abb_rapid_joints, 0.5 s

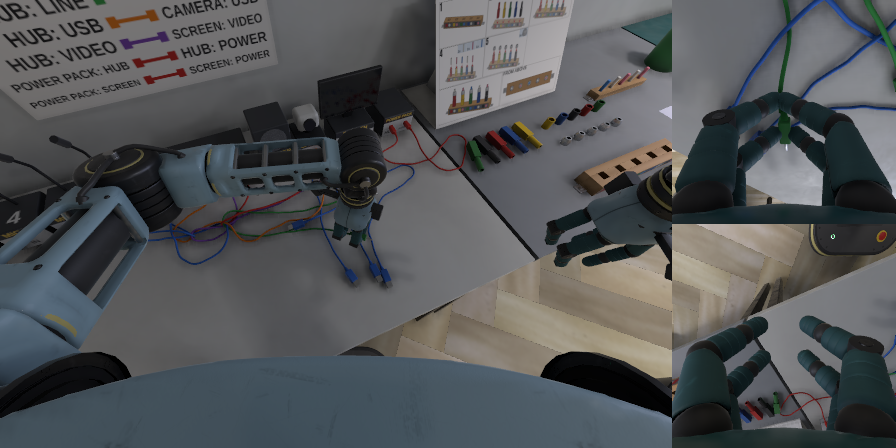R joints 85 108 -78 139 97 -93 -58, 291 -370 190, 1 0 -100, 0 100 0, 27, tips 18 -21 131, 19 21 131, -19 21 131, -19 -21 131. L joints 71 12 -87 97 -109 91 60, 390 -38 64, 1 0 -100, 91 -42 1, 0, tips 19 0 129, 19 -8 131, -19 -9 130, -19 12 131. Torso joints 667. Base. Head 0 60. Camera 119 -2 570, 50 0 -87, 0 -100 0
T_ROB_R: MoveAbsJ [85.1,107.7,-77.5,139.1,96.7,-93.4,-58.3], vmax, fine, tool0;
T_ROB_R: g_MoveTo 26.6;
T_ROB_R: Set_thumb [18.1,-21.5,130.6];
T_ROB_R: Set_index [18.6,21.4,130.8];
T_ROB_R: Set_middle [-18.6,21.3,130.8];
T_ROB_R: Set_ring [-18.6,-21.4,131.2];
T_ROB_L: MoveAbsJ [71.4,11.8,-87.4,96.7,-108.7,90.6,59.7], vmax, fine, tool0;
T_ROB_L: g_MoveTo 0.0;
T_ROB_L: Set_thumb [19.1,0.5,128.9];
T_ROB_L: Set_index [18.6,-8.3,130.5];
T_ROB_L: Set_middle [-18.6,-9.5,130.2];
T_ROB_L: Set_ring [-18.6,11.6,130.5];
Set_torso [667.4];
Set_base [0.0,0.0,0.0];
Set_head [-0.1,60.1];

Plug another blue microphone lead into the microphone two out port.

T_ROB_R: MoveAbsJ [85.1,107.6,-77.5,139.1,96.6,-93.4,-58.2], vmax, fine, tool0;
T_ROB_R: Set_index [18.6,21.5,130.8];
T_ROB_R: Set_middle [-18.6,21.4,130.8];
T_ROB_R: Set_ring [-18.6,-21.5,131.1];
T_ROB_L: MoveAbsJ [73.1,23.9,-95.4,121.6,-109.4,88.1,20.7], vmax, fine, tool0;
T_ROB_L: Set_thumb [18.8,-27.8,106.7];
T_ROB_L: Set_index [18.6,35.4,91.4];
T_ROB_L: Set_middle [-18.6,33.0,92.7];
T_ROB_L: Set_ring [-18.6,-32.4,92.6];
Set_base [0.0,0.1,0.0];
Set_head [-0.1,60.0];
